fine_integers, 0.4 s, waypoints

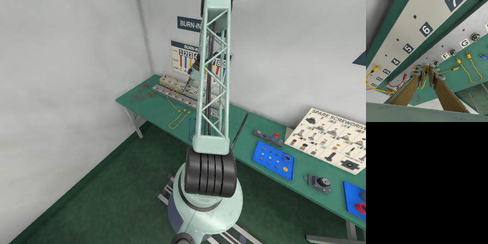R 560 -678 920, 31 26 -91, -63 77 0, 12. Base. Camera 23 147 1648, 36 -52 -78, -82 -57 0
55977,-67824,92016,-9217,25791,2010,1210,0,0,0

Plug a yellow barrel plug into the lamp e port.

55686,-68397,88730,-8718,25403,2092,0,-2,-4,1
